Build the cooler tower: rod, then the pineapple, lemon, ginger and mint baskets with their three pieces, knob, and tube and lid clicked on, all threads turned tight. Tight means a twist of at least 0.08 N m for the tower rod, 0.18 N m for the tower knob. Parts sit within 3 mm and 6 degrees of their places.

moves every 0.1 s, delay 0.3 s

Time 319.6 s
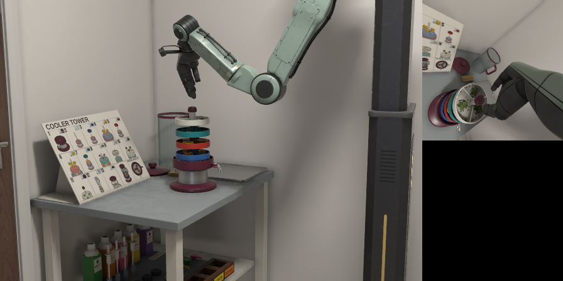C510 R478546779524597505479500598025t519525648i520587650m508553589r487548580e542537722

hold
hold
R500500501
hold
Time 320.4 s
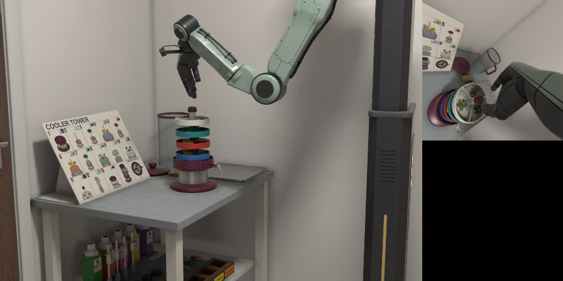C510 R478546779524597505479500598025t519525648i520587650m508553589r487548580e542537723

Rt499464499i500542492m498525535r498506524
Rt499445487i505556482m496570545r496543552
Rt500447478i508550478m498593528r496588545
Rt500465479i504528483m500574504r499594520
Rt501484487i504512491m501537492r501561494
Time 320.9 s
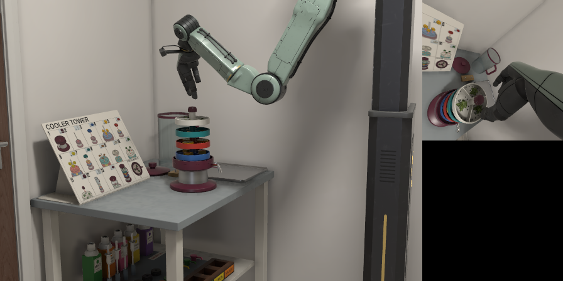C510 R478546779524597505479500598067t519503650i519615647m506562613r485550595e542537723

Rm500516493r502524491
Rt501497496r500513493
Rt500499498
hold
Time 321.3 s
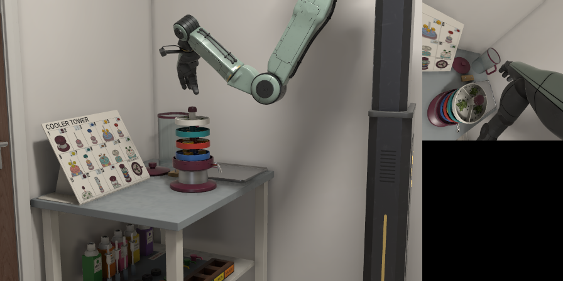C510 R478546779524597505479500598115t519458628i526654627m505649630r484646628e542537723

R498502506501499499500t500503502i500497503m500497503r500497503
R495504519501495497500t500506504i500495505m500495505r500495505
R492507534501490494500r500495505
R488510547503486491500t500505505i500496505m500496505r500495505
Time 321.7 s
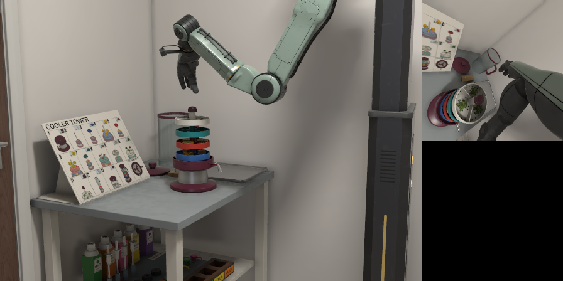C510 R478546779524597505479500598115t519456626i527655626m505655627r484656623e542537723

R486511555505482490500t500503505i500496504m500496504
R486510558506479489500t500503504i500498501m500499501r500497502
R486510558508477489500t500504502i500496502m500497501
R486509556509476489500t500499499i500499501m500499501
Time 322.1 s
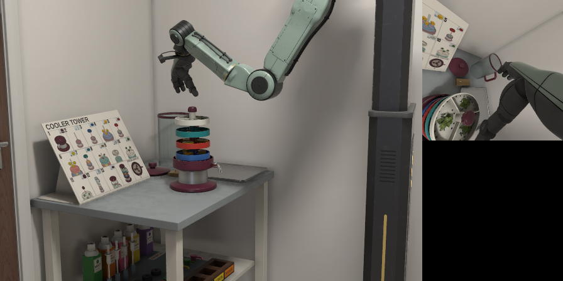C510 R474550796533593513462501593115t519463631i527650632m505650633r484649630e539535728

R487509555510476489500t500501501i500501500m500499500
R488510555512476491500t500504503i500498501m500498501
R488511556513476492500t500511507i500494503m500496502
R488511557513476493500t500499500i500499500m500501500
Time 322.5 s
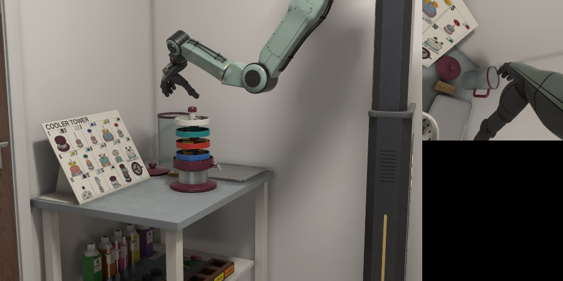C510 R468554823542584535433502574115t519465633i527646634m505647635r484647631e536530737

R488510557513477495500t500499500i500499501m500501500
R490511555512479496500t500493496i500503498
R491511550511482497500i500502499
R492510539508487499500i500502499
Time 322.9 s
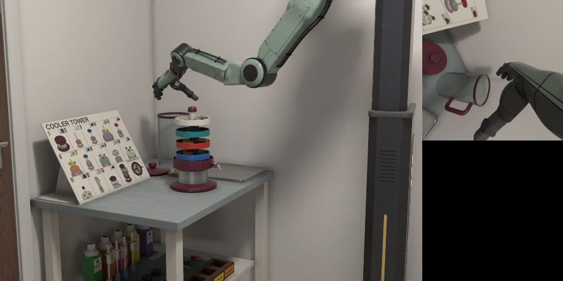C510 R461558849535569563412501547115t519470638i527644635m505646635r484647631e535526746

R495509527505491500500
R497505513503495500500
hold
hold
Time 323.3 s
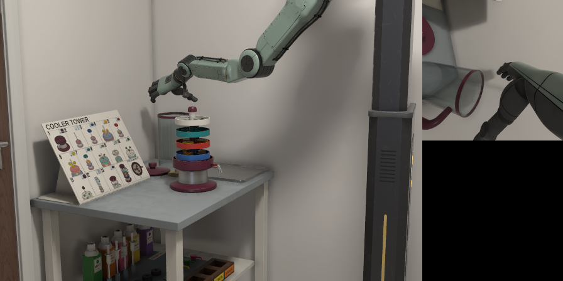C510 R457563869521559578403501526115t519465635i527646634m505647635r484647631e535519757

hold
hold
hold
R499512500
